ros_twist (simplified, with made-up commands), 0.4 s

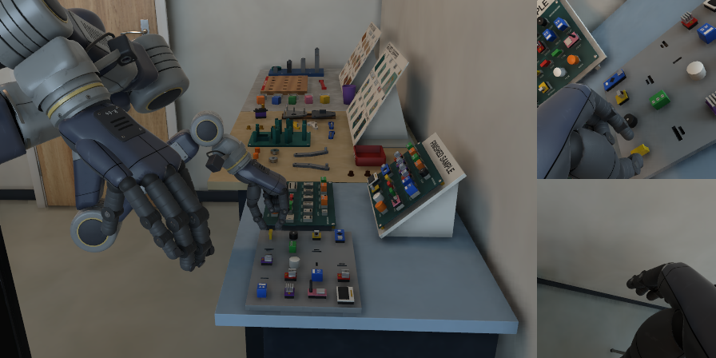R 370 -292 1098, 0 0 -100, 94 -34 0, 96, tips 15 -12 123, 21 106 124, 4 106 125, -13 107 122, -28 104 102. L 426 236 845, 4 0 -100, -100 -4 -4, 8, tips 15 -31 124, 15 -63 126, 6 -44 74, -10 -40 66, -21 -40 59. Base. Camera 546 -759 1355, -11 92 -38, 99 11 -3

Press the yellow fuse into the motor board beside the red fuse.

right_twist: {linear: {x: 0.000, y: 0.002, z: 0.001}, angular: {x: 0.00, y: 0.00, z: 0.00}}
right_gripper: {position: 0.096}
right_thumb: {thumb_x: 0.000, thumb_y: 0.000, thumb_z: 0.000}
right_index: {index_x: 0.000, index_y: 0.000, index_z: 0.000}
right_middle: {middle_x: 0.000, middle_y: 0.000, middle_z: 0.000}
right_ring: {ring_x: 0.000, ring_y: 0.000, ring_z: 0.000}
right_little: {little_x: 0.000, little_y: 0.000, little_z: 0.000}
left_twist: {linear: {x: 0.000, y: 0.004, z: -0.040}, angular: {x: 0.00, y: 0.00, z: 0.00}}
left_gripper: {position: 0.001}
left_thumb: {thumb_x: 0.000, thumb_y: -0.009, thumb_z: -0.002}
left_index: {index_x: 0.002, index_y: 0.016, index_z: 0.000}
left_middle: {middle_x: 0.000, middle_y: 0.000, middle_z: 0.000}
left_ring: {ring_x: 0.000, ring_y: 0.000, ring_z: 0.000}
left_little: {little_x: 0.000, little_y: 0.000, little_z: 0.000}
cmd_vel: {linear: {x: 0.000, y: 0.000}, angular: {z: 0.000}}
